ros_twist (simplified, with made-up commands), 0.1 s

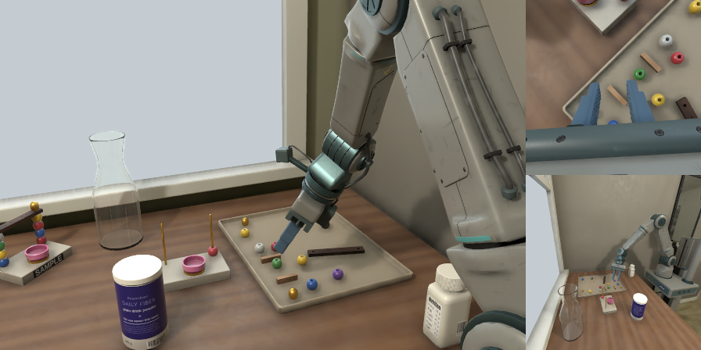R 572 46 94, 31 39 -87, 79 -62 0, 31. Base. Camera -185 346 541, 88 -30 -36, -33 -94 -2

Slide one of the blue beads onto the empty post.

twist: {linear: {x: -0.102, y: -0.094, z: -0.060}, angular: {x: 0.00, y: -0.03, z: 0.26}}
gripper: {position: 0.031}
cmd_vel: {linear: {x: 0.000, y: 0.000}, angular: {z: 0.00}}
